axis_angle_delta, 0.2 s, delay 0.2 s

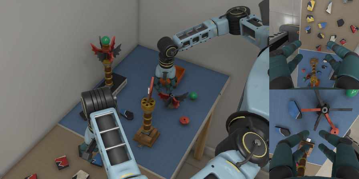R 467 -215 168, -1 0 -100, -94 -35 1, 20, tips 19 -18 131, 19 18 131, -19 18 131, -19 -18 131. L 403 329 371, 0 0 -100, 99 15 0, 56, tips 18 36 131, 19 -36 131, -19 -36 131, -19 36 131. Base. Camera 75 723 1107, 37 -63 -68, -87 -50 0

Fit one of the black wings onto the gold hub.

right position: 0.0 0.0 -4.2; rotation: -0.01 -0.01 -1.00 30.1; gripper: 2.0; index: 0.0 0.0 0.0; middle: 0.0 0.0 0.0; ring: 0.0 0.0 0.0
left rotation: 0.01 1.00 -0.01 0.1; gripper: 5.6; thumb: 0.0 0.1 0.0; index: 0.0 -0.1 0.0; middle: 0.0 0.1 0.0; ring: 0.0 -0.1 0.0
base: 0.0 0.0 0.0
